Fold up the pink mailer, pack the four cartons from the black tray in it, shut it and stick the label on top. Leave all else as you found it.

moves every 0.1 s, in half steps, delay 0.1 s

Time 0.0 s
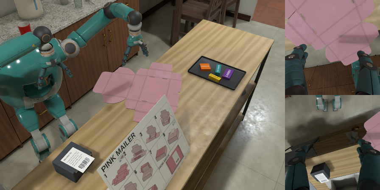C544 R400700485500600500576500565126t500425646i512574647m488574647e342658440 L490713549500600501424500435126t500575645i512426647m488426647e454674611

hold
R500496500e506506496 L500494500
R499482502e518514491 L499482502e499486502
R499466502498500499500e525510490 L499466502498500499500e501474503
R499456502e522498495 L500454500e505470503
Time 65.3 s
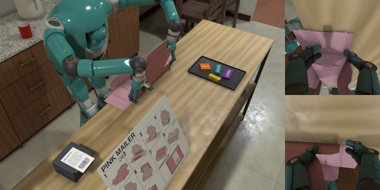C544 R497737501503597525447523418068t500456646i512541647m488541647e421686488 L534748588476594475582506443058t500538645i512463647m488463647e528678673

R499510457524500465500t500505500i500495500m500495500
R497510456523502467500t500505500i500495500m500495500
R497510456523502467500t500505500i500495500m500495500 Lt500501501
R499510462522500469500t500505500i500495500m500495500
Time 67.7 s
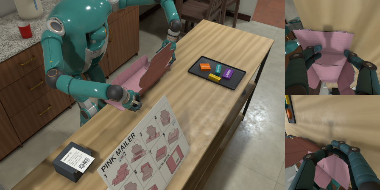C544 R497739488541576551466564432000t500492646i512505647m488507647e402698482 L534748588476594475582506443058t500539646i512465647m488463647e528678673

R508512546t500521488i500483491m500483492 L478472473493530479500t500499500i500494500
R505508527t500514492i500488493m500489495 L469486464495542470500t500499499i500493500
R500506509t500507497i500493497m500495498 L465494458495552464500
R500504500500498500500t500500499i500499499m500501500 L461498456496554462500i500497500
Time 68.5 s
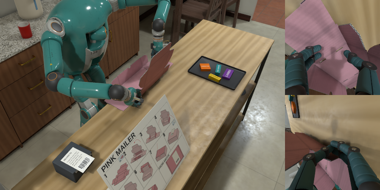C544 R499742499542571557473570433000t500495644i512503646m488504646e401702482 L522741574504598479527479406058t500538645i512464646m488463647e529674659

L463498457511554465500e495482426
L463498457513552464500
L461498456515552465500
L463500457519550467500
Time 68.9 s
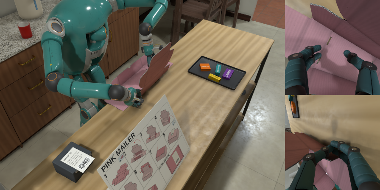C544 R499743499542571557473570433000t500495644i512503646m488504646e400703482 L514740564523596482481486403058t500538645i512463646m488463647e528671643

Rm500499500 L468504462520546470500
L478514473514532480500
Ri500499500 L488524487507516490500
Rt500501500 L497532496502506496500
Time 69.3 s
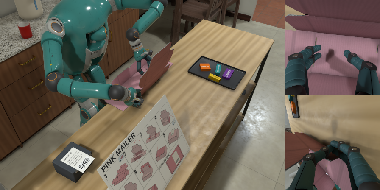C544 R499743499542571557473570433000t500495644i512503646m488504646e401703482 L508741556537592484449506414058t500538645i512463646m488463647e524669627

R499502502 L500536500
R491500504499504502500 L500532500
R482498509499508502500 L499526502
R464498522496516503500i500498499 L499522502
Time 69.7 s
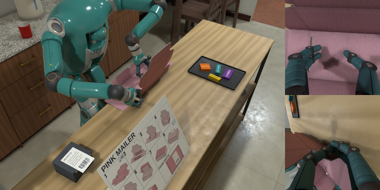C544 R498743500542571556472569433000t500495644i512503646m488504646e399702482 L507747555538591484447508416058t500538645i512463646m488462647e523673625

R450498538495526506500 Lm500502500
R453500555494532508500 Lt500502501
R463500564494536508500t500507497i500494497m500495497
R482504572494538508500t500514493i500487494m500490495 Lm500504500
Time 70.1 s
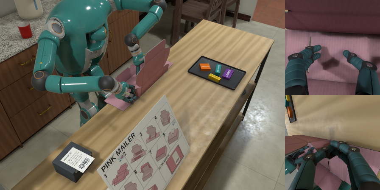C544 R489742507549575545458565437000t500495644i512503646m488504646e385698479 L507748555539591483447507416057t500536645i512463646m488460646e523673624

R502508572496538509500t500511495i500489496m500492496 Lt500503502m500505501
R519510565496542507500t500510495i500491496
R530510553498544504500t500512494i500490495m500491496 Lt500504502m500506501
R539508538499544502500t500514492i500488493m500489494 Lt500504501
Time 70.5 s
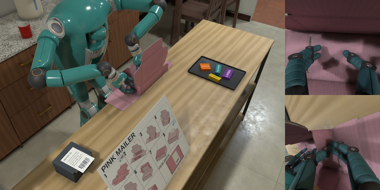C544 R488744522555579526437560450000t500497644i512501646m488503645e386695479 L507748555539591483446507416057t500536645i512463646m488461646e523673625

R545506527499542502500t500516491i500487492m500488494
R545504518499536502500t500517490i500485492m500486493 Lt500504501m500506500
R540502509499530502500t500515491m500488494e556514517 Lt500505501
R530502504499522502500t500511494i500488495m500491496 Lm500507500
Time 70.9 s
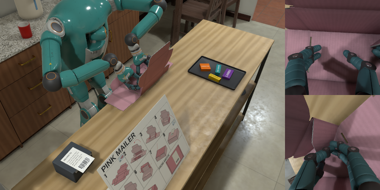C544 R496745529559580508424559471000t500499643i512501645m488502645e399703482 L507747555539591483446507416057t500537646i512463646m488461647e523673625

R520502501500514500500t500507496i500491496m500494497
R510502498t500503499i500495498m500497499
R504500497500502500500t500502499i500498498m500498499
R499500497500498500500t500504498i500497498 Lm500507500
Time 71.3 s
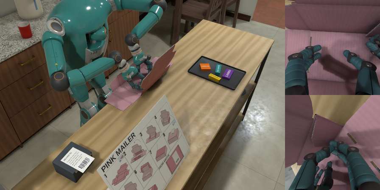C544 R501745530559581501421558480000t500497644i512501646m488503645e405704484 L507747555539591483446507416058t500537646i512463646m488462646e523673625

R495500497500494500500t500503499i500497498m500498499
R476498490500480500500t500500501i500499499m500500501 Lt500505500m500508500
R458498486501464498500t500499500i500500499m500501500
R466500488503472499500i500497500 Lt500505501
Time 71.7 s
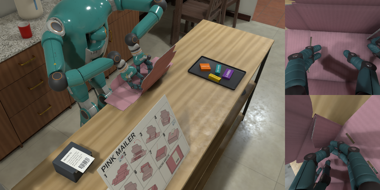C544 R498745529559580505423558475000t500497644i512503646m488504646e402702483 L507747555539591483446507416058t500538645i512463646m488462646e524673625

Rt500499500i500499500
Rm500499500
R503502499500500500500i500500499
Lm500508501
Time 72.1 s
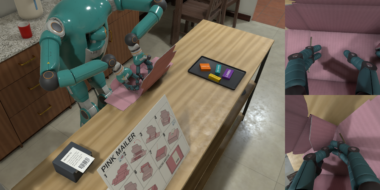C544 R494745528559580513427559466000t500496644i512503647m488504646e395700481 L507747555539591483446507416058t500538645i512463646m488462646e523673625

R498500495500498500500
R484498483500482500500
R467496468501464498500 Lm500508500
R461492452504458497500
